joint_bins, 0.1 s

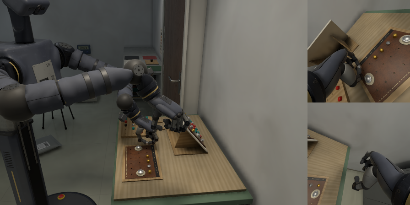R joints 92 37 -83 75 -114 70 -140, 701 -221 253, 0 0 -100, 100 0 0, 28, tips 16 17 107, 16 77 108, 6 43 74, -10 40 66, -21 39 59. L joints 64 20 -83 93 30 -80 78, 573 17 42, 0 0 -100, -100 -4 0, 2, tips 18 -34 106, 19 -58 108, 7 -45 62, -10 -43 56, -22 -41 51. Torso joints 737. Base. Camera 782 -857 625, -19 90 -39, 98 21 1

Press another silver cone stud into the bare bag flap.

128 128 128 128 128 128 128 75 128 128 128 128 128 128 128 128 128 128 128 128 128 128 128 128 123 128 123 127 128 129 0 128 128 128 128 128 128 128 128 128 128 128 128 128 128 128 128 128 128 128
